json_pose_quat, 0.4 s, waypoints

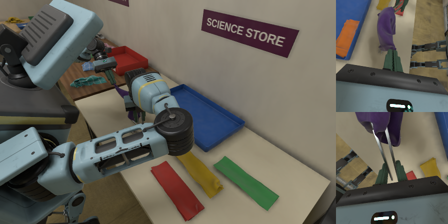R 459 -79 171, 4 8 -100, 90 -44 1, 22. L 478 179 237, -3 -72 -70, -100 4 0, 2. Base. Camera 119 -638 714, 53 58 -62, 75 -66 2
{"right": {"position": [0.459, -0.079, 0.171], "rotation": [0.021, -0.846, -0.531, -0.038], "gripper": 0.022}, "left": {"position": [0.478, 0.179, 0.237], "rotation": [0.279, 0.636, -0.666, 0.271], "gripper": 0.002}, "base": [0.000, 0.000, 0.000]}

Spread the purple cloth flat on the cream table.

{"right": {"position": [0.463, -0.074, 0.172], "rotation": [0.020, -0.908, -0.416, -0.045], "gripper": 0.014}, "left": {"position": [0.480, 0.171, 0.235], "gripper": 0.000}, "base": [-0.001, 0.000, 0.001]}
